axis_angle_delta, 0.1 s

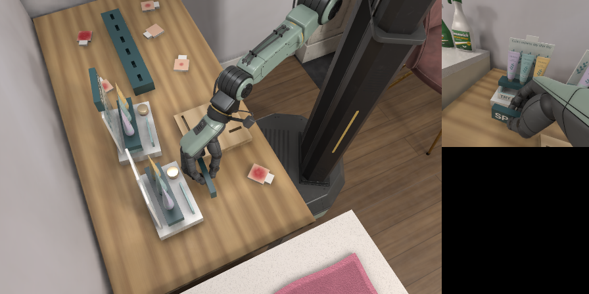R 326 410 70, -18 42 -89, 89 45 3, 11, tips 20 40 149, 31 70 150, 8 70 150, -13 50 69. Base. Camera 249 795 934, 5 -48 -88, -100 -10 0

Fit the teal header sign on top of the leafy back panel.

position: 1.4 0.8 4.5; rotation: -0.89 0.12 0.44 0.1; gripper: 0.0; thumb: 0.1 1.3 -0.4; index: -0.1 -0.6 -0.2; middle: 0.0 -0.7 -0.3; ring: 0.0 0.2 -0.2
base: 0.0 0.0 0.0
